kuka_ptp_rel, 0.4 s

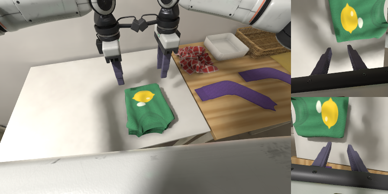R joints 94 24 -92 81 98 -93 -39, 499 -108 154, -9 -1 -100, 99 11 -9, 50. L joints 97 20 -97 83 102 -88 -21, 478 70 152, -9 -2 -100, -99 -12 10, 50. Torso joints 349. Base. Head -5 58. Camera 139 -6 523, 53 -5 -85, -9 -100 0

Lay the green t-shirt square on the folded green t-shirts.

R: PTP_REL {A1 2.54, A2 5.57, A3 -0.04, A4 8.16, A5 1.09, A6 -0.33, A7 3.46}
R: GRIP(76.9)
L: PTP_REL {A1 3.26, A2 5.81, A3 -0.61, A4 8.06, A5 0.99, A6 -0.10, A7 1.09}
L: GRIP(77.0)
